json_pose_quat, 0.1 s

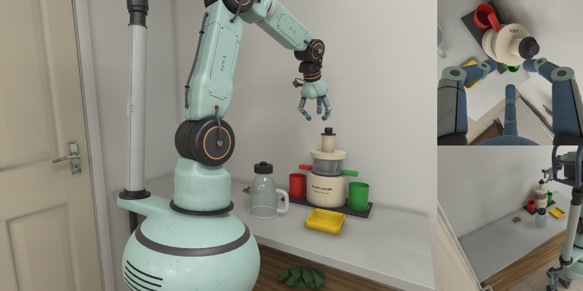R 509 -131 383, 47 -1 -88, 48 -84 26, 45, tips 0 -31 147, 26 15 147, -26 16 146. Base. Camera -548 -428 449, 80 58 -17, 58 -81 -2
{"arm": {"position": [0.509, -0.131, 0.383], "rotation": [0.072, 0.930, 0.275, 0.234], "gripper": 0.045, "thumb": [0.000, -0.031, 0.147], "index": [0.026, 0.015, 0.147], "middle": [-0.026, 0.016, 0.146]}, "base": [0.000, 0.000, 0.000]}

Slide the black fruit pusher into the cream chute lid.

{"arm": {"position": [0.496, -0.128, 0.388], "rotation": [0.085, 0.924, 0.276, 0.250], "gripper": 0.046}}
